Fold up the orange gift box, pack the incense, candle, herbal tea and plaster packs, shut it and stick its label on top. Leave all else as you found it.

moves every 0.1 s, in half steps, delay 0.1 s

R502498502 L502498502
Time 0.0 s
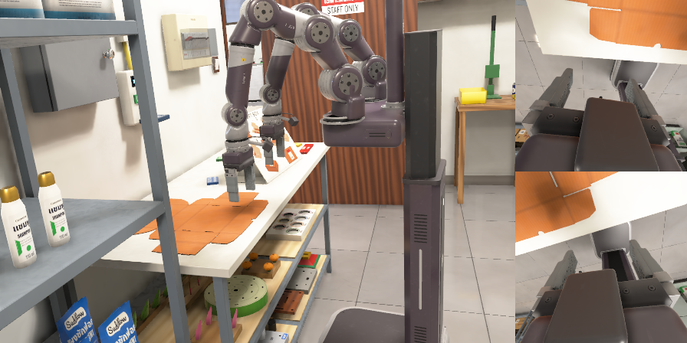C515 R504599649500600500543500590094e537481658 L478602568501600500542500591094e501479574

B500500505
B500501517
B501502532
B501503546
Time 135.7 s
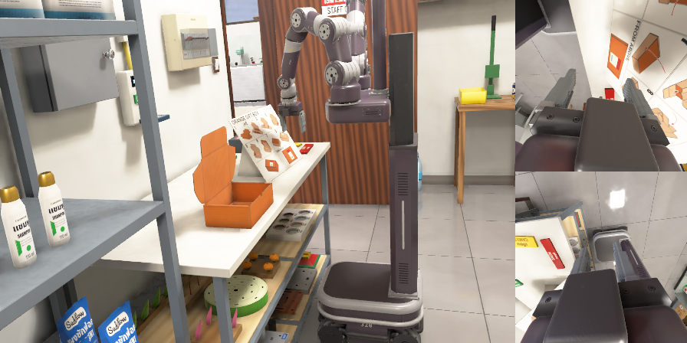C515 R625571858500600500596500474042e613461814 L531598769509598519415498553084e545481730

L537514618510484494500
L533516619510484494500
L531516621510486496500
L529518623508486496500
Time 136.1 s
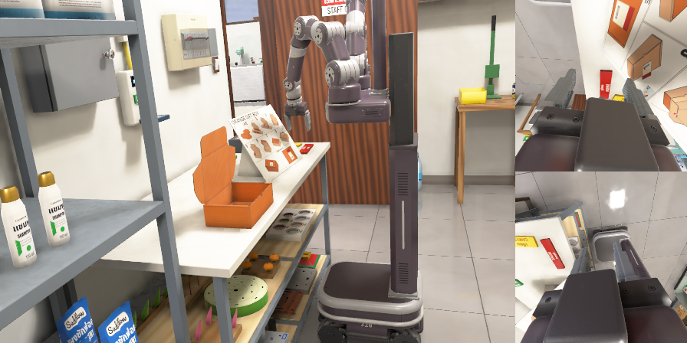C515 R625571858500600500596500474042e613460814 L539602795510596525410499543084e549489744

L527520621508486496500
L525520619510486496500
L523520619508490496500
L521520615506494498500
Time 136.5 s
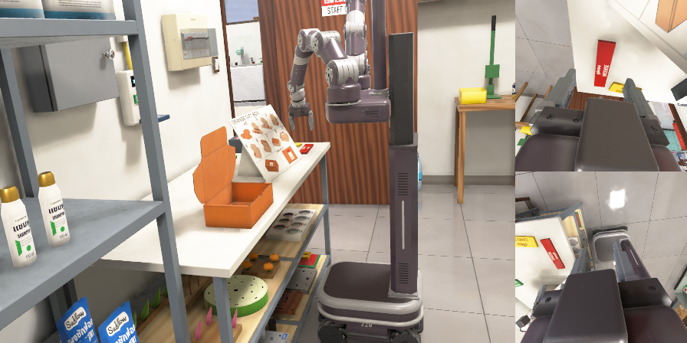C515 R625571858500600500596500474042e613460813 L545607822510595530406500533084e553502758

L516518591
L511512562
L505504530
L500500508
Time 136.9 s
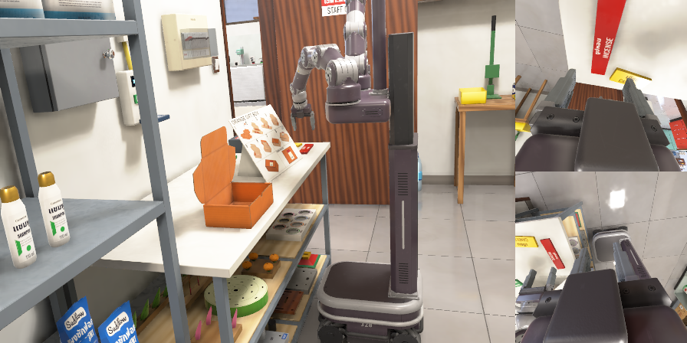C515 R625571858500600500596500474042e613460813 L549611842510595531405501530084e555519766

hold
hold
hold
L500498498
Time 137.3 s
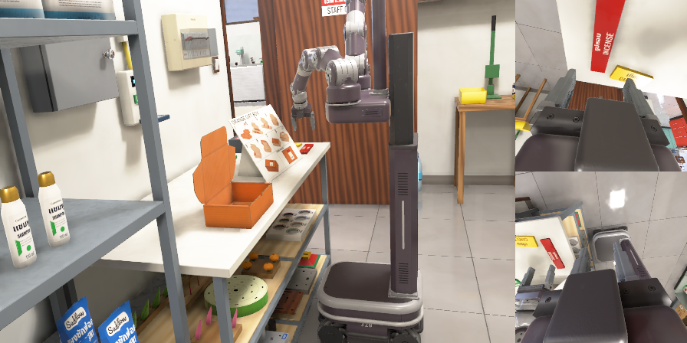C515 R625571858500600500596500474042e613460813 L549611843510594532405500530084e556521767

L500496496
hold
hold
hold
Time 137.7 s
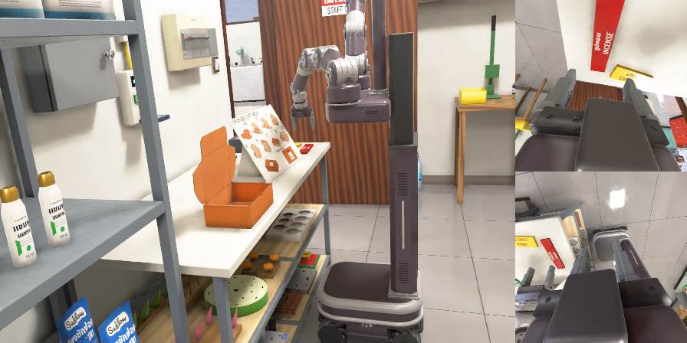C515 R625571858500600500596500474042e613460813 L549611843510594532405500530084e555520767

L500524498
L502550498
L504568500500498500500
L504576502
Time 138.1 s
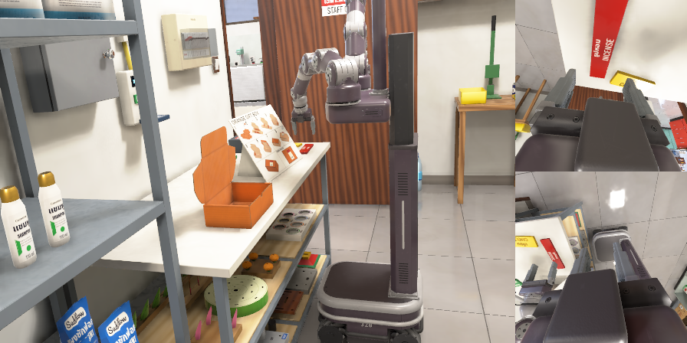C515 R625571858500600500596501474042e613460813 L549618843510594532405500530084e555525767

L504572500502498500500
L502558498
L502542498
L500528496
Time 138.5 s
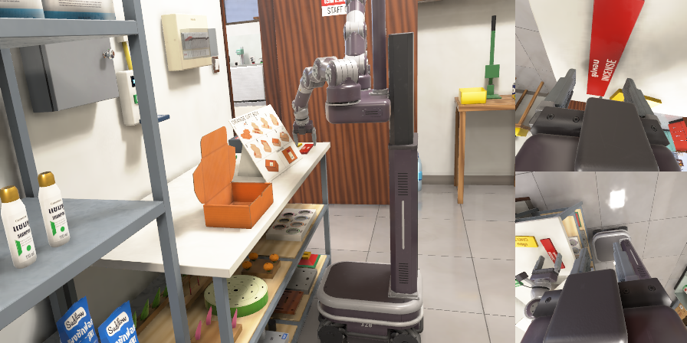C515 R625571858500600500596500474042e613460813 L550633843510594532404501529084e556540768

L500512498
hold
hold
L502498496500500500460
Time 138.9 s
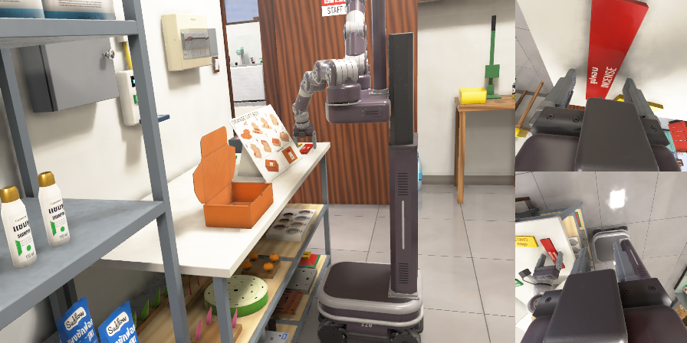C515 R625571858500600500596500474042e613460813 L550636844510594532404500529084e556544767

L500498496500500500460
L500498498500500500460
L500498498500500500460
L502498498500500500490
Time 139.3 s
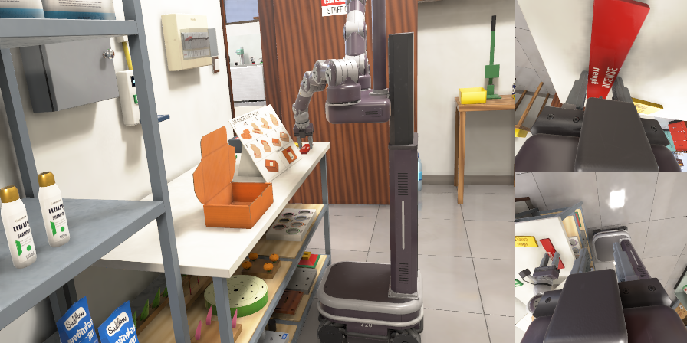C515 R625571858500600500596500474042e613460813 L550636843510594532404500529045e556544767

L500498498500500500490
L500498496500500500490
L500498496500500500490
L500498498500500500490
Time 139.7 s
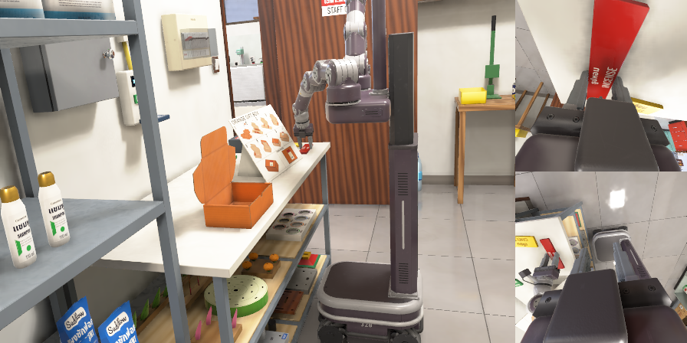C515 R625571858500600500596500474042e613460813 L550636843510594532404500529043e556544767

hold
hold
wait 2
L500474496
L498448492500502502500
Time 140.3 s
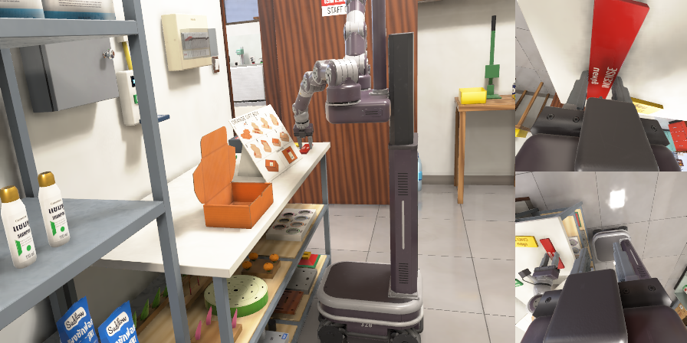C515 R625571858500600500596500474042e613460813 L550636844510594532404500529043e556544767

L489418470494512506500
L480396449486522511500
L471390435487538517500
L467394429491554524500
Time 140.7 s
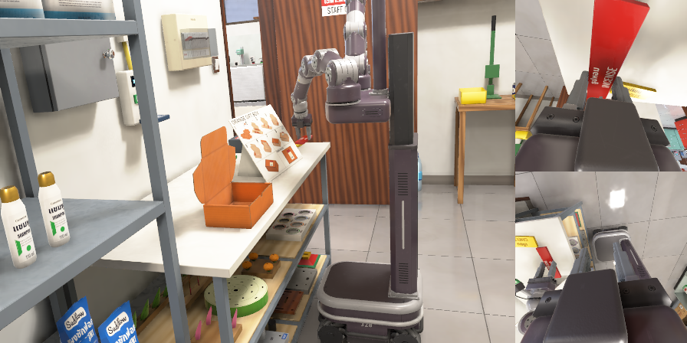C515 R625571858500600500596500474042e613460813 L547620838508596528407497537043e555524767

L467396429493560526500
L465398431493560526500
L463400430495560526500
L463402428495560526500
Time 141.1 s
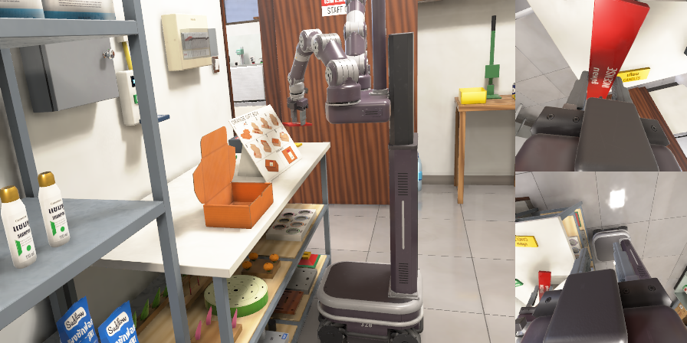C515 R625571858500600500596500474042e613460813 L541600825502597523428485568043e554498757

L461402426495558526500
L461400426495558528500
L459406424495556530500
L456412420495554530500
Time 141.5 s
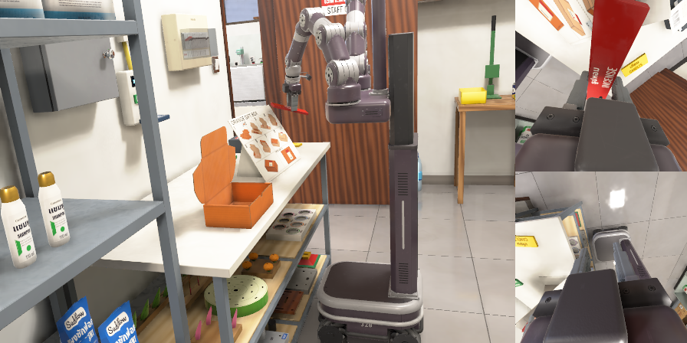C515 R625571858500600500596500474042e613460814 L531576808491597524476475594043e555478742

L452420414493552528500
L450428408489550529500
L450446402485546529500
L449468396481544527500
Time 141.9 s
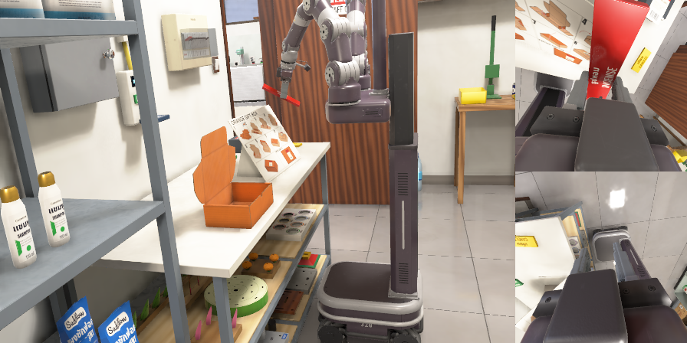C515 R625571858499600500596501474042e613461814 L522558790480594526520478595043e558465723

L451490390475544523500
L453508384469542519500
L457524382467540515500
L459536382464538510500
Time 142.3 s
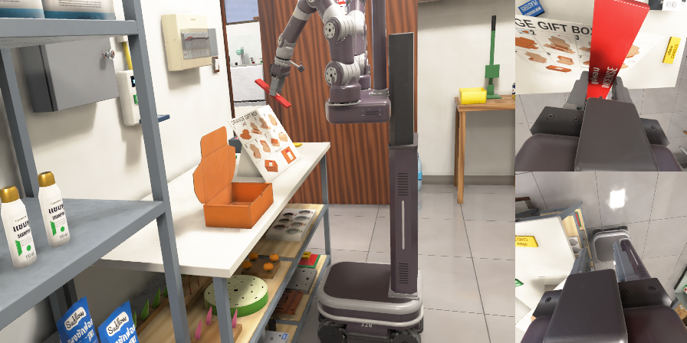C515 R625571858499600500596501474042e613461814 L513555770472594521549495587043e559460710

L463544382462538504500
L465548381462536500500
L467550381464536496500
L471550381466536492500
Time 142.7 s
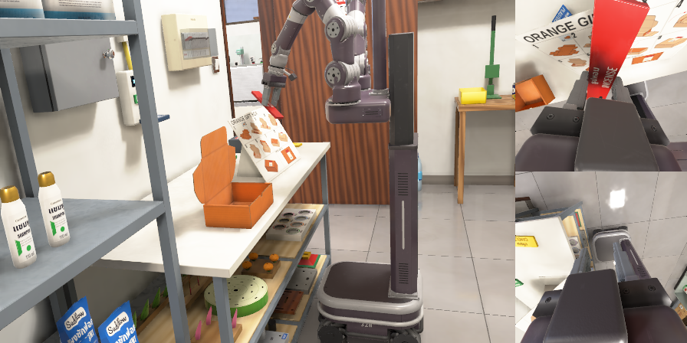C515 R625571858499600500596501474042e613461814 L503565742472596503575520563043e555460707

L473550381469534487500
L473550381471534485500
L473548381473534485500
L475546381477534485500
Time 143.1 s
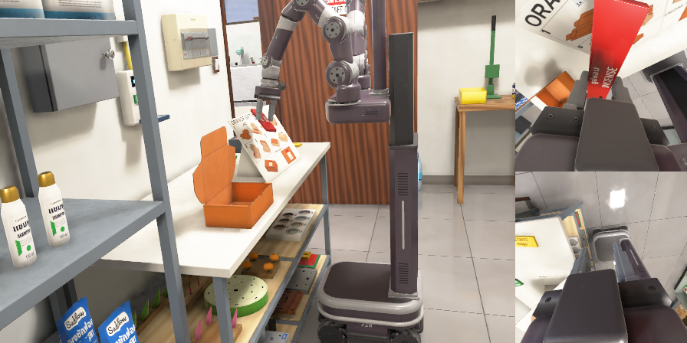C515 R625571858499600500596501474042e613461814 L497576717480597489591522536043e545464705

L477544381481532483500
L475544383483532485500
L475542383487532487500
L475542381489534486500
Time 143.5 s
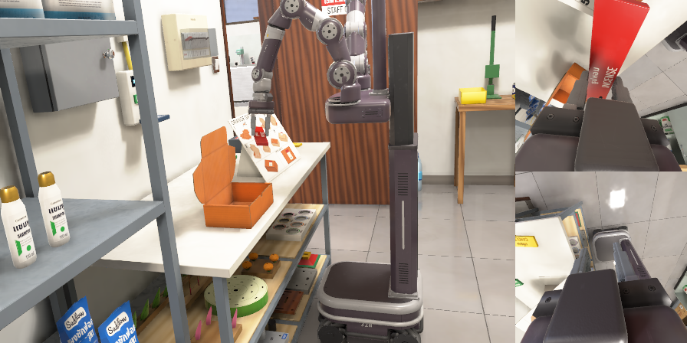C515 R625571858499600500596501474042e613461814 L492587692489597480599513509043e531470698

L473540383489536486500
L475538383489536488500
L475534381490538492500
L473532379490536494500
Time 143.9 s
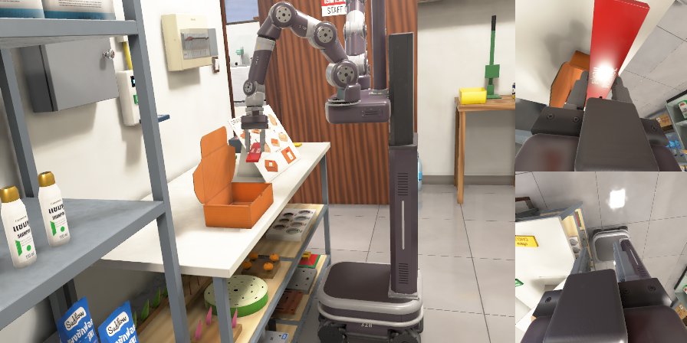C515 R625571858499600500596501474042e613461814 L487595670494597477599503485043e520478684

L473530379486520501500
L471530379482502509500
L471530381
L473528385
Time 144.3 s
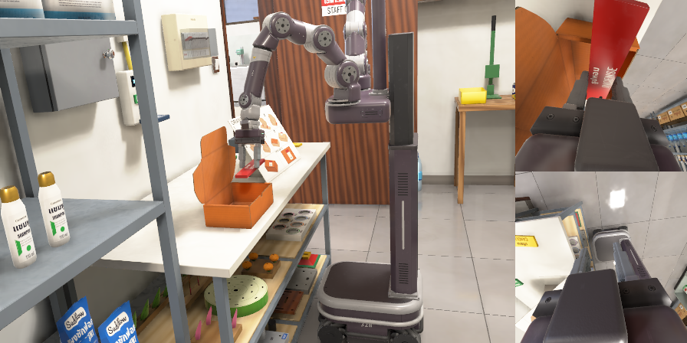C515 R625570857499600500596501474042e613461814 L481604641490595470594499467043e516487669

L480522409496500502500
L487516437
L493506466
hold
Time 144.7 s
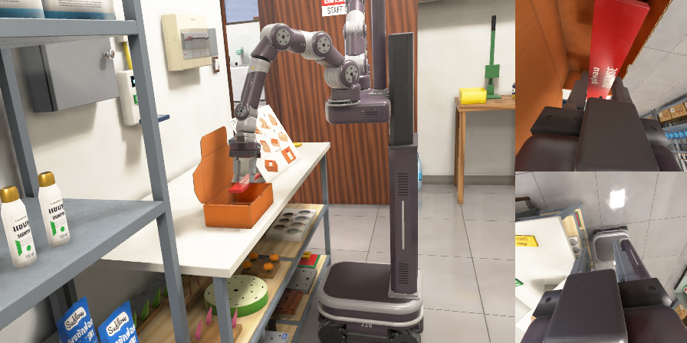C515 R625570857500600500596501474042e613461814 L476610621489594468595500468043e514496657

hold
hold
hold
hold
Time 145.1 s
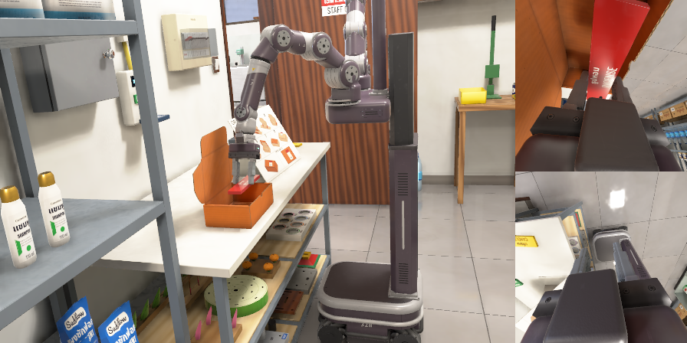C515 R625570857500600500597500474042e613461814 L476610620489594467595500468043e514496657

L492522504
L484546509
L482564509
L486572509
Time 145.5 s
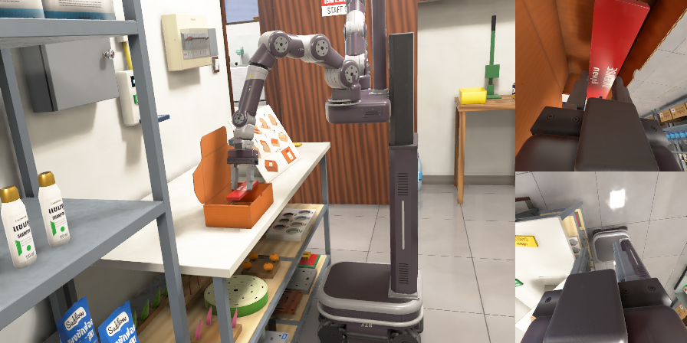C515 R625570857500600500596501474042e613461814 L474617621489594467595500468043e511501657

L492568504
L498558502
L500542500
L500528500500500500517
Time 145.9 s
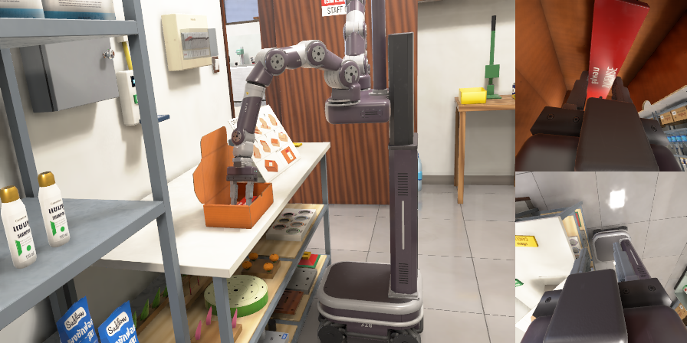C515 R625570857500600500596500474042e613461814 L472631622489594467595500468043e508514656

L502514500500500500500
hold
hold
hold
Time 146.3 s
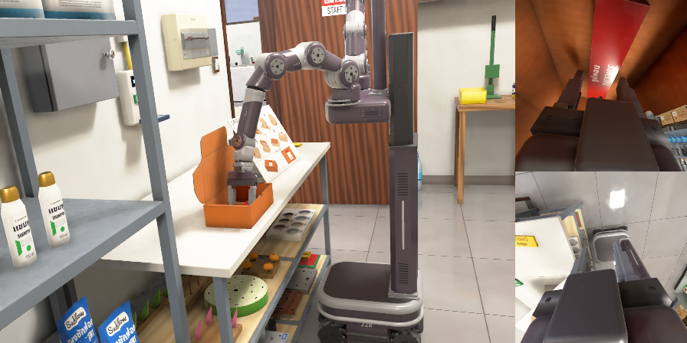C515 R625570857500600500596500474042e613461814 L472634622489594467595500468060e507518656

hold
hold
hold
L502498502
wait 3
R476510503496490502540 L500472500
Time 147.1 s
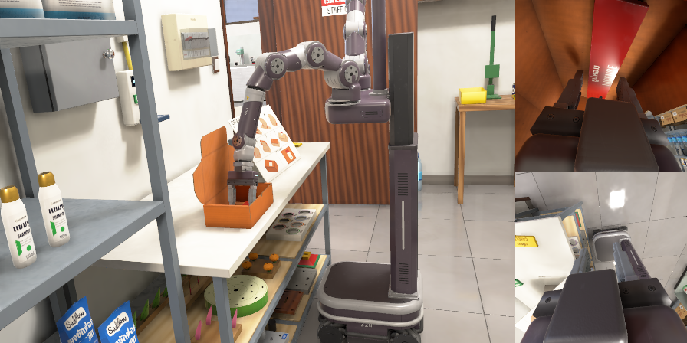C515 R625570857500600500596500474042e613461814 L472634622489594467595500468060e507518656

R446522506492476502540 L502440502
R418534512490460502533 L506412504500496500500
R401542516488450503500 L516398507502488502500
R395546517490446502500 L539398512508470504500
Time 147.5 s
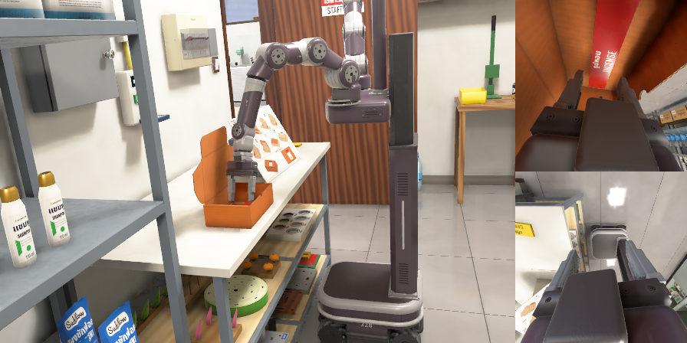C515 R614575858499600495600500491093e609463819 L473622622489594467595500469060e509508657

R393548517492444502500 L563406519512452505500
R393546515494446504500 L579416529512444505500
R393546515496448504500 L586422538512442505500
R391546519498448504500 L584424550514442503500
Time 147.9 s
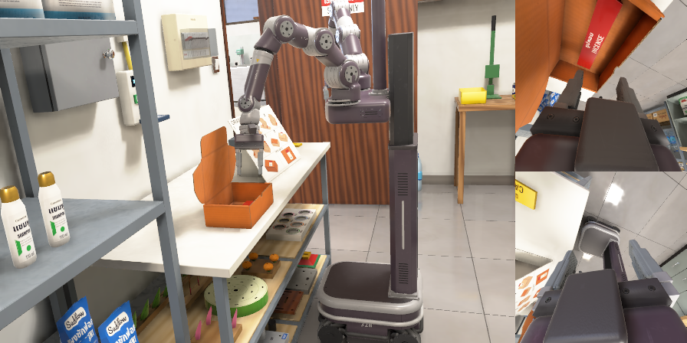C515 R590585862503599488595501531093e596471830 L484602627494595470600506499060e519487661

R391546519500450504500 L577428561514442503500
R391546519502452506500 L563436575514442505500
R391546519504454508500 L554442588514442505500
R391546519506458508500 L540450598514442505500
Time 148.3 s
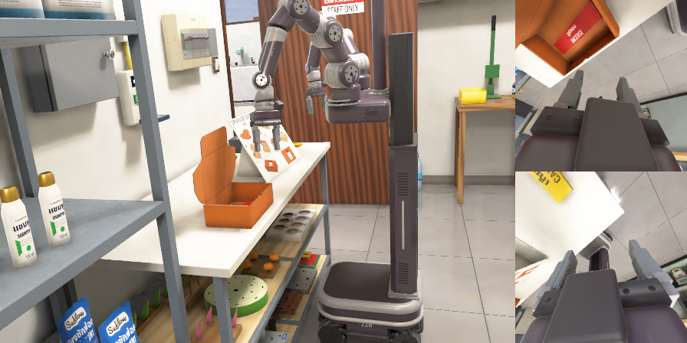C515 R566596866506599488577503564093e579481836 L500586640500597478590510542060e532471669

R389546521508460508500 L527458609516442505500
R389544521512458509500 L511468616516442505500
R393542519515460511500 L499476618516442505500
R415534516510476510500 L491482620516442505500
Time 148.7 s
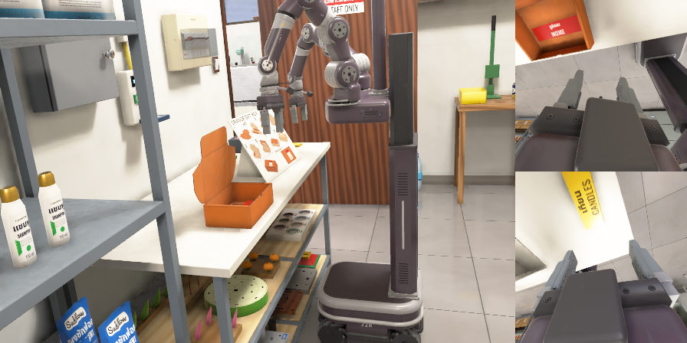C515 R542606870504600495552502585093e564494838 L505576663502599487563509577060e542462682

R442522509 L487484621516444505500
R470510503502498504500 L485482621514452505500
L489480615512462505500
R500498500 L496482590508478502500
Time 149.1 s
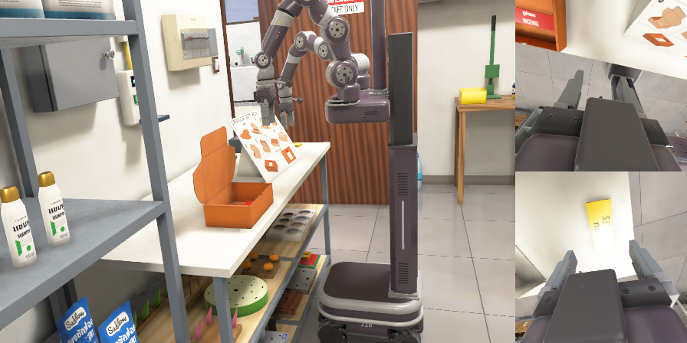C515 R528612872501600499543500591093e557501837 L502573689501600496527504596060e545460691

L503484560506492500500
L503490530
L502496508
hold
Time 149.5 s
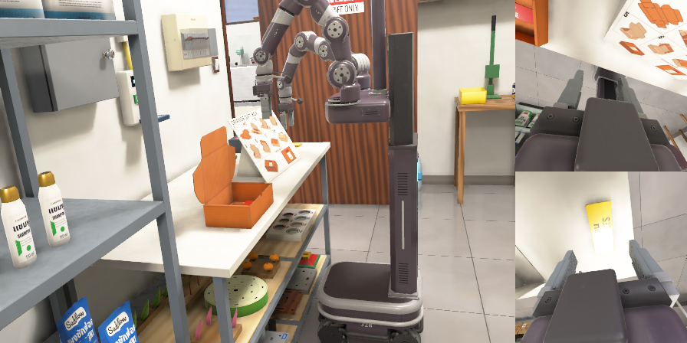C515 R528612872500600500542500591093e557501837 L501569703500600499517501599060e547460696

hold
hold
hold
hold
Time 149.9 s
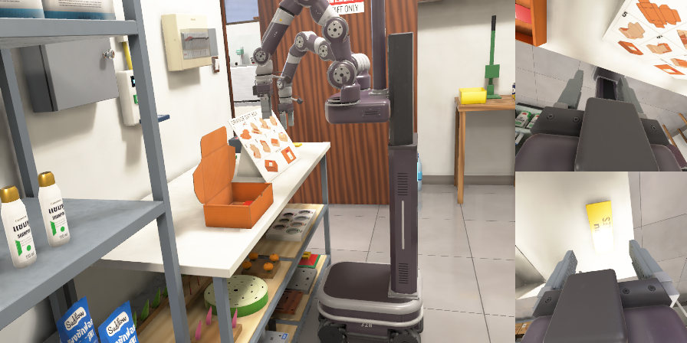C515 R528612872500600500542500591093e557501837 L501569704500600500517500599060e546460695

hold
R502520498500502500500
R504548498500504500500
R504570498500504500500
R504576498502504500500
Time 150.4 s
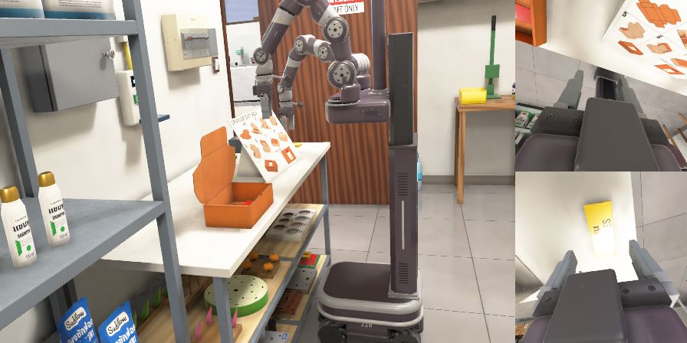C515 R528619872500600500544500590093e556505839 L501569704500600500517500599060e546460695

R504570498
R502558498
R502540498
R502526498
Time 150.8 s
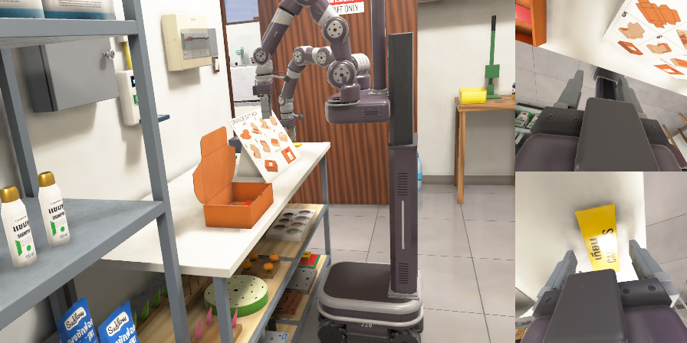C515 R529633872501600500546500589093e554518841 L501569704500600500517500599060e547460695

R502512498
hold
hold
R500498498500502500460
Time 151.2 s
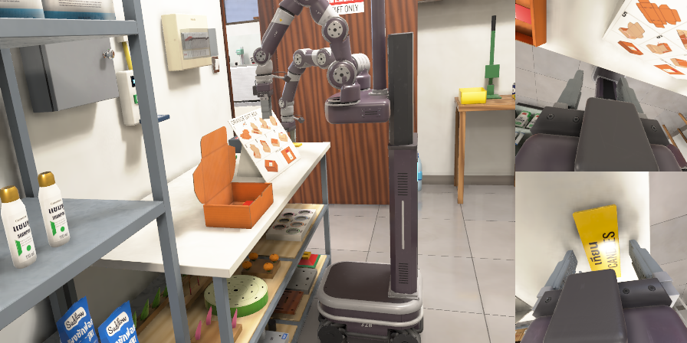C515 R529637872500600500545500589093e554521842 L501569704500600500517500599060e547460695

R500498498500502500460
R500498500500500502460
R502498500500500502460
R502498498500500500490
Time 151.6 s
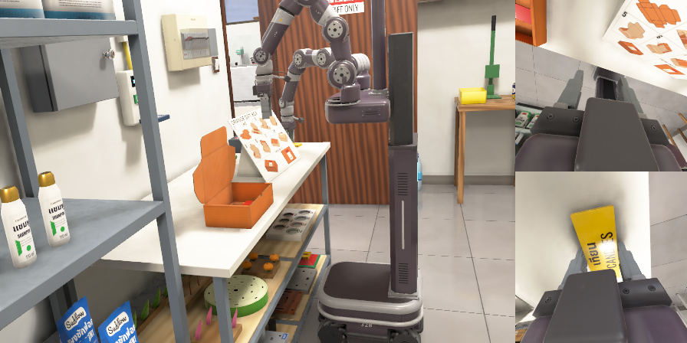C515 R529637872500600500546500589054e554522842 L501569704500600500517500599060e546460695

R502498498500500500490
R500498498500500500490
hold
hold
hold
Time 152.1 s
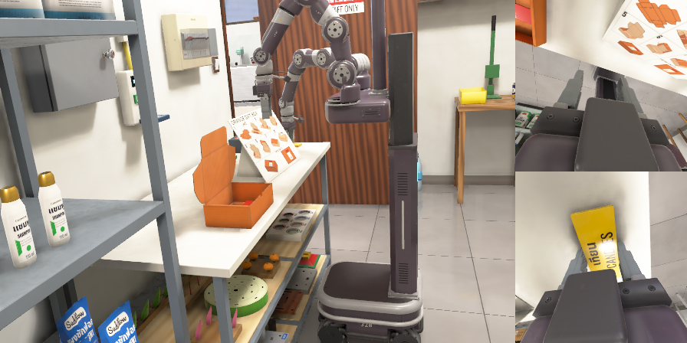C515 R529637872500600500546500589054e554522842 L501569704500600500517500599060e546460695

hold
R502470498
R504440498
R516420493500502500500
R533412487500504500500
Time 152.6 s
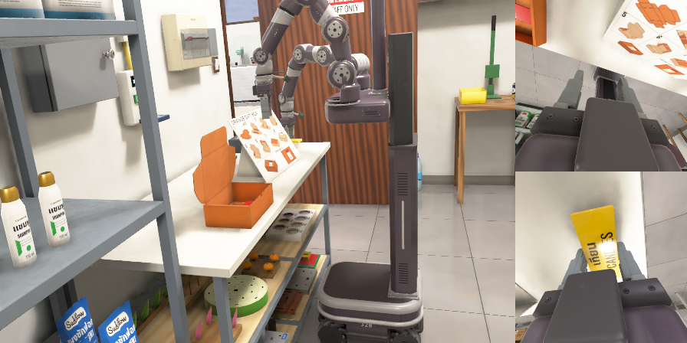C515 R529629872500600500546500589054e555516841 L501569704500600500517500599060e546460695

R555414482498508500500
R573422477496512496500
R581426474496514496500
R585430472496516496500
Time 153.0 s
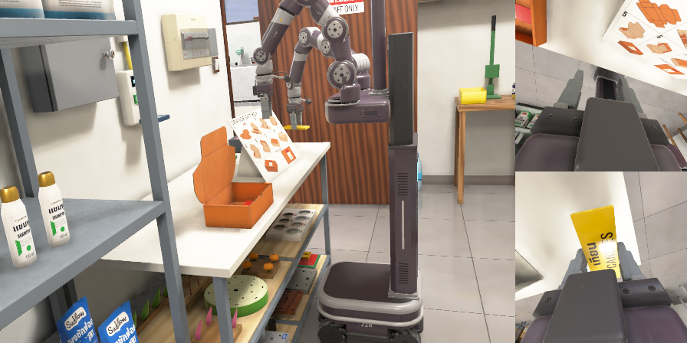C515 R542611868500600500552500585054e562497838 L501569704500600500517500599060e546460695

R587432474496518496500
R589434474498520498500
R589434476500524500500
R583436478504528500500
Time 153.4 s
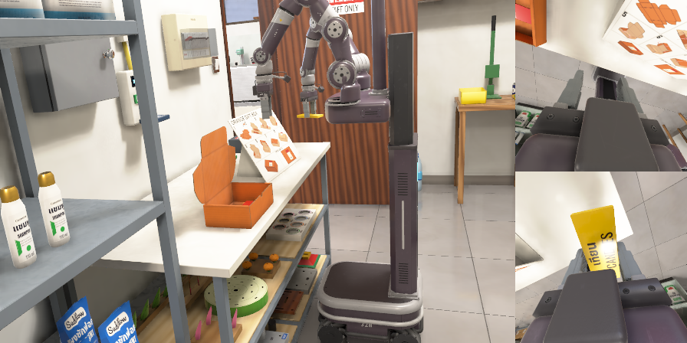C515 R561596863500600499564501577054e575481833 L501569704500600500517500599060e546460695

R567448483502520500500
R547466486
R524482493
R508494498500500498500
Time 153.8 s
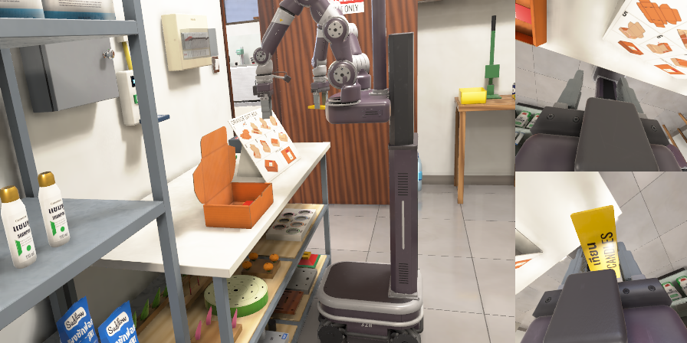C515 R574587860499600500572501569054e586471826 L501569704500600500517500599060e546460696

R502498500
hold
hold
B499499494
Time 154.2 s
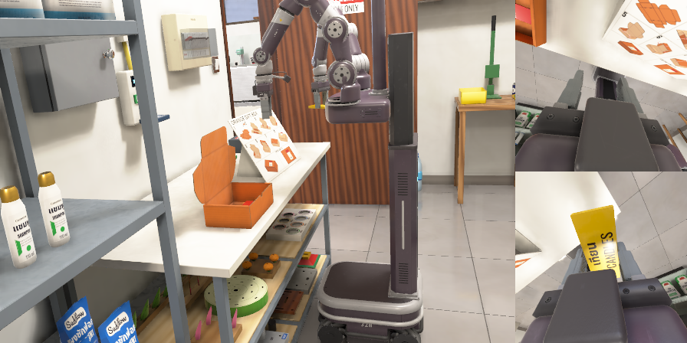C515 R574587860500600500572500569054e587470826 L501569704500600500517500599060e546460695

B497498484
B495497472
B493496461
B492494452
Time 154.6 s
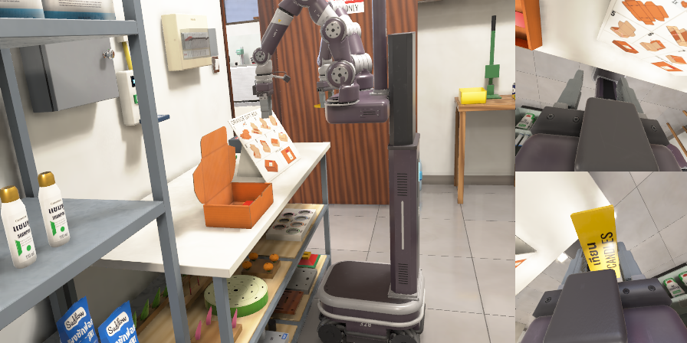C515 R584587862500600500576500565054e593470827 L501570710500600500523500597060e546460699

B490493443
B489493436
B488492430
B487491426
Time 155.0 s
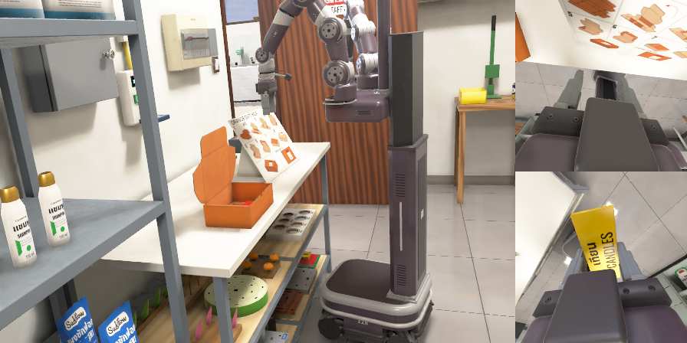C515 R613587865500600500587500550054e614470828 L505569730500600500540500592060e546460710

B486491424
B486492423
B487492424
B487492427
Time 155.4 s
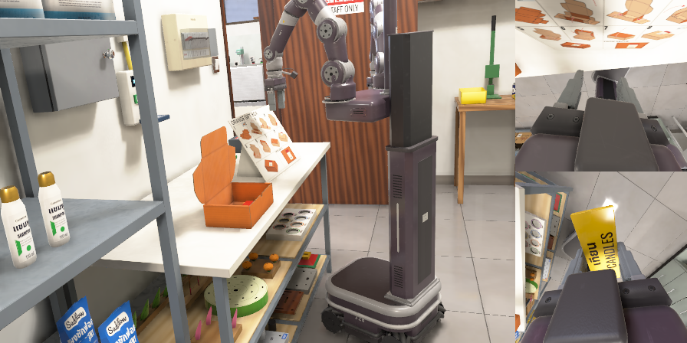C515 R651587860500600500596500528054e643470824 L515569755500600499561501580060e550460725

B488492433
B490493439
B491494447
B492495456
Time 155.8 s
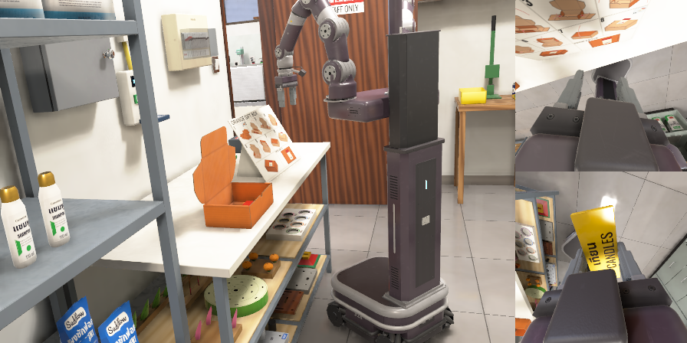C515 R682587849500600500600500508054e668470815 L527569773500600500575501566060e556460737

B494496467
B496497478
B498499489
B500500493
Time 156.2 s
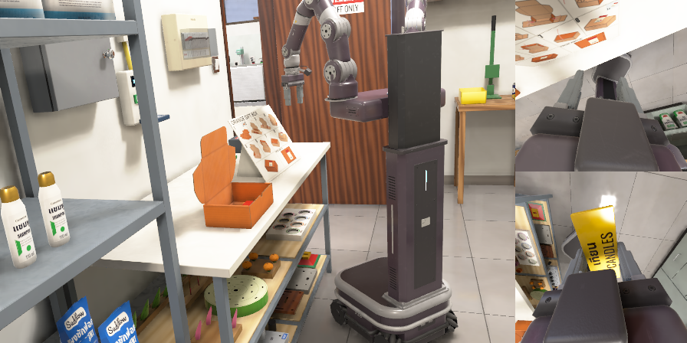C515 R694587842500600500600500500054e680470808 L534569780500600500581501559060e560460743

B502502488
B503503477
B504505465
B506506455
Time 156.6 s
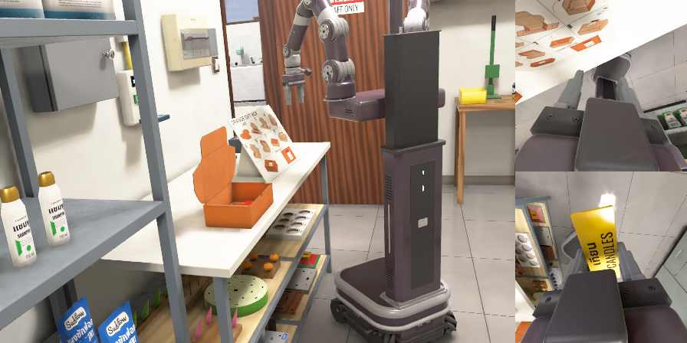C515 R699587838500600500600500494054e682470806 L535569785500600500584500554060e560460746

B507507446
B508508438
B508510431
B509510427
